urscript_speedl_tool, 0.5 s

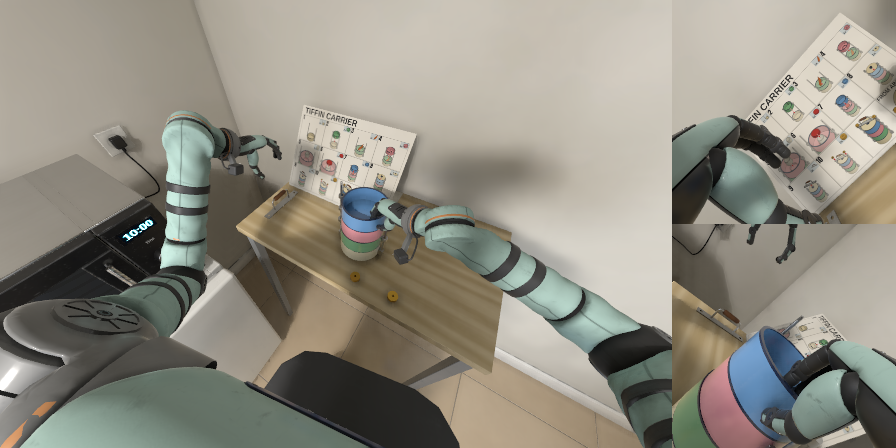R 99 421 368, -18 93 33, -48 -37 80, 5, tips 13 30 104, 17 47 105, 2 48 105. L -177 339 500, 16 95 26, -51 31 -81, 56, tips 13 -5 104, 18 -73 105, 3 -74 105. Base. Head 20 47. Camera 592, -1 75 66, 100 1 0

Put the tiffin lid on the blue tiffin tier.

speedl(in_tool([0.000, 0.000, 0.000, 0.00, 0.00, 0.00]), a=5) # right
rq_move(175) # right
set_thumb([-0.002, -0.011, 0.001]) # right
set_index([0.000, 0.013, 0.000]) # right
set_middle([0.002, 0.011, 0.000]) # right
speedl(in_tool([0.000, 0.000, 0.000, 0.00, 0.00, 0.00]), a=5) # left
rq_move(78) # left
set_thumb([0.000, 0.000, 0.000]) # left
set_index([0.000, 0.000, 0.000]) # left
set_middle([0.000, 0.000, 0.000]) # left
set_base([0.000, 0.000, 0.000])
set_head([0.00, 0.00])
